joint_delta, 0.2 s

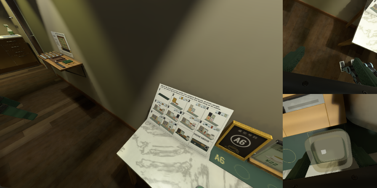R joints 65 93 -88 78 103 -49 11, 266 -698 32, 0 -1 -100, -51 -86 0, 84. L joints 145 99 -92 130 -78 94 -166, 343 421 393, 39 -15 -91, -34 -94 1, 110. Torso joints 461. Base. Camera 165 10 633, 78 9 -62, 12 -99 0

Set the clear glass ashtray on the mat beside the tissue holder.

R497491499489506497494490 B500500500
